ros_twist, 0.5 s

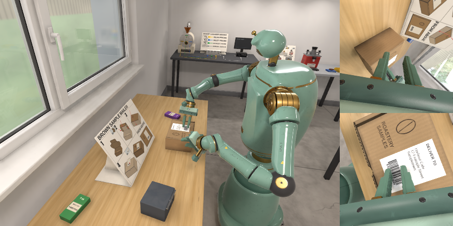R 488 -37 97, 8 47 -88, 99 -16 1, 19. L 469 193 138, 64 -58 -50, 60 -1 80, 29. Base. Camera 420 1069 785, 14 -87 -48, -99 -17 3

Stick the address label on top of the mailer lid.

right_twist: {linear: {x: -0.012, y: -0.038, z: 0.083}, angular: {x: 0.00, y: 0.00, z: 0.00}}
right_gripper: {position: 0.023}
left_twist: {linear: {x: 0.000, y: 0.000, z: 0.000}, angular: {x: 0.00, y: 0.00, z: 0.00}}
left_gripper: {position: 0.029}
cmd_vel: {linear: {x: 0.000, y: 0.000}, angular: {z: 0.000}}
